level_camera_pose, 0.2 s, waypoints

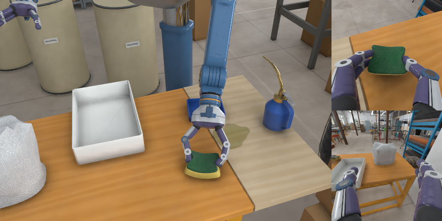R -531 412 1003, 5 18 -98, -99 -9 -6, 126, tips 0 -75 146, 12 74 147, -12 74 147. L 73 637 574, -16 62 -77, -98 -1 19, 65, tips 0 43 146, 12 -37 146, -12 -41 146. Camera 1537, -3 63 78, 100 5 0
R367603501505518402401491494126t500500500i500500500m500500500 L518659394484562423402499519065t500500500i500500500m500500500

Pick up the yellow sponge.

L522657398486561422401499517050t500498500i500502500m500503500
